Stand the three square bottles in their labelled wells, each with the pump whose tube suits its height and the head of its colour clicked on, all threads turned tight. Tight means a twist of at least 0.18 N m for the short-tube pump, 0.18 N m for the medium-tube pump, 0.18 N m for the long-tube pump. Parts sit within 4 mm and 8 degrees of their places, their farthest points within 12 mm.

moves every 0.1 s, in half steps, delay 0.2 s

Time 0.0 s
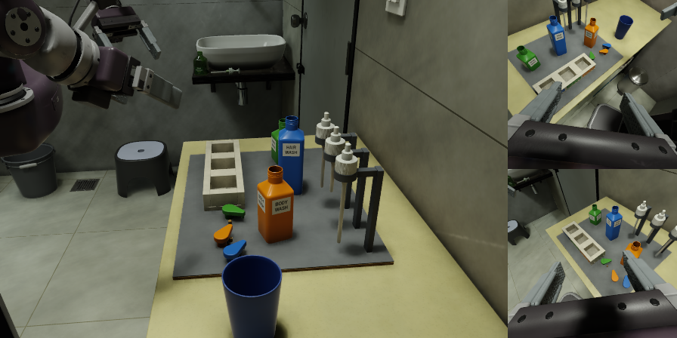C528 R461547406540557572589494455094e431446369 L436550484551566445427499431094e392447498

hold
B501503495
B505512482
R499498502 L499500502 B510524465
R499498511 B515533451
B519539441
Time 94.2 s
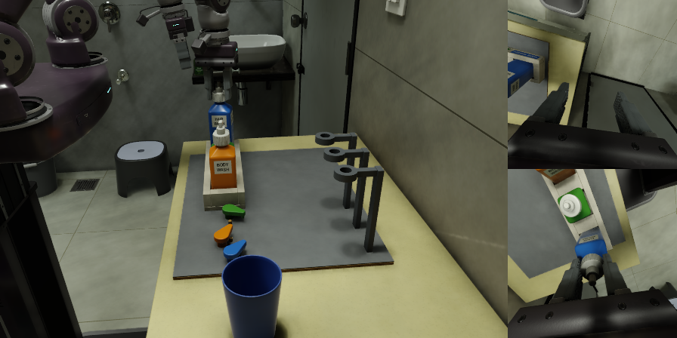C528 R479578494500600500401500514034e441479453 L452568545514599502483500599073e411455518

R499502497502594501500
R498502499502598501500
R498502499502598501500
R499502497502596501500
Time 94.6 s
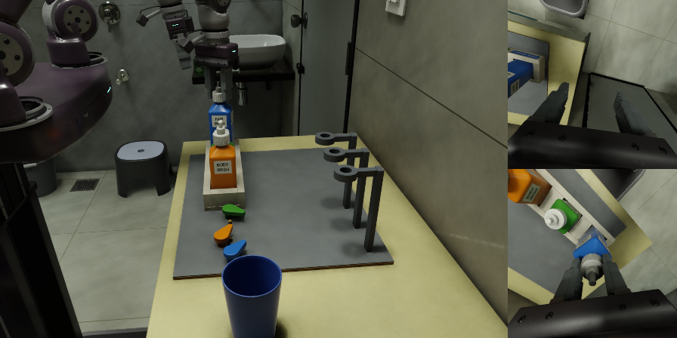C528 R479578494500600500420500560034e441479453 L452568545514599502483500599073e411455518

R499502497503596499500
R499502497503596499500
R499502497504582500500
R501502498504568500500
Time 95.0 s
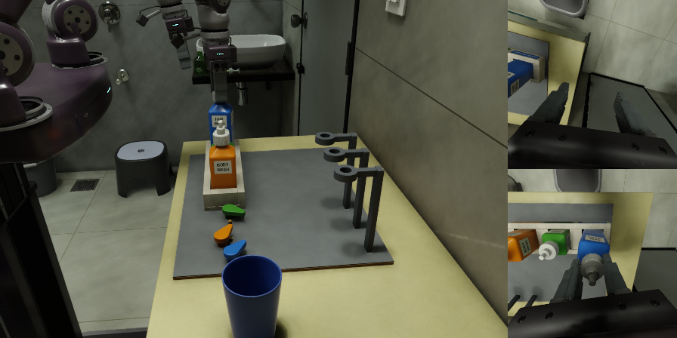C528 R479578494500600500482500598034e441479453 L452568545514599502483500599073e411455518

R500502500503562499500
R500502500503562499500
R501502498503562499500
R501502498503560499500
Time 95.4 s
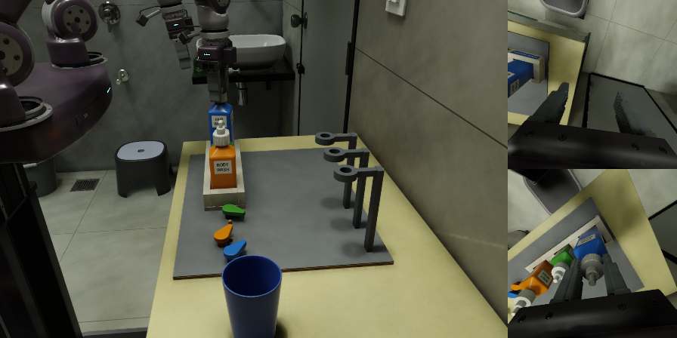C528 R479578494500600500537500593034e441479453 L452568545514599502483500599073e411455518

R501502498503560499500
R501502498503562499500
R501502498503562499500
R501502498503560499500
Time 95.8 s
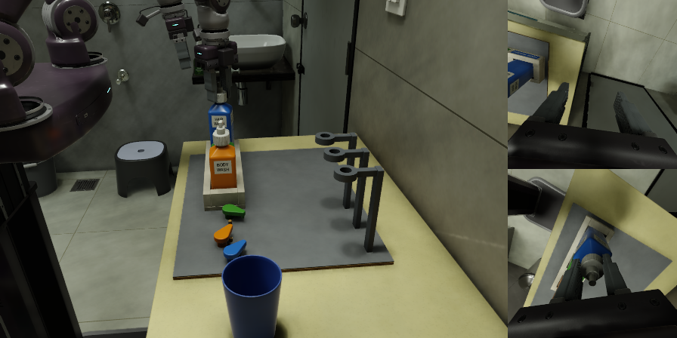C528 R479578494500600500576500565034e441479453 L452568545514599502483500599073e411455518

R499502497504560497500
R499498497500490500500
hold
hold
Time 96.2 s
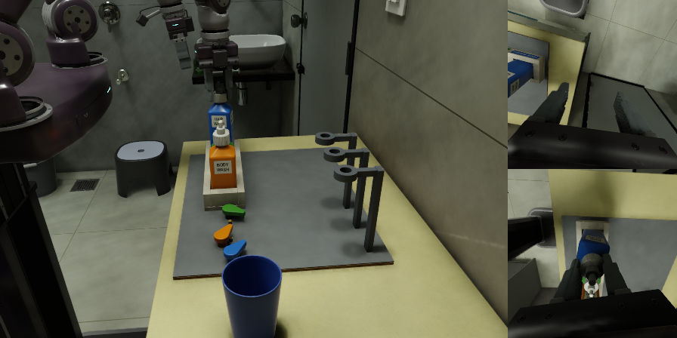C528 R479578494500600500596500527034e441479453 L452568545514599502483500599073e411455518

hold
hold
R497502496500514500500
R499506497500526500500
